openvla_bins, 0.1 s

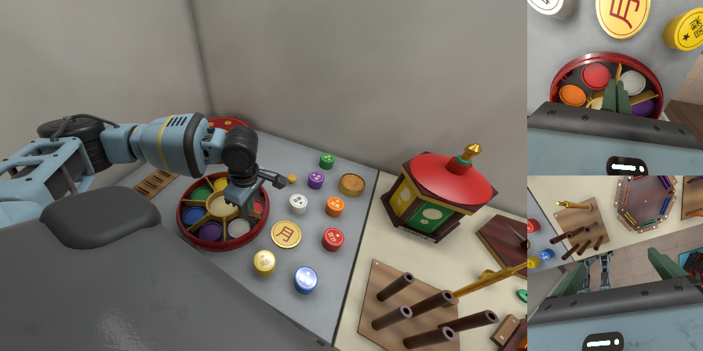R 401 183 182, 0 69 73, 83 41 -38, 110. L -40 91 575, 3 70 71, -51 62 -60, 2. Base. Head 34 46. Camera 540, 0 -69 -72

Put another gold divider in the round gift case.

128 128 128 128 128 128 255 128 129 129 128 128 128 0 128 128 128 128 128
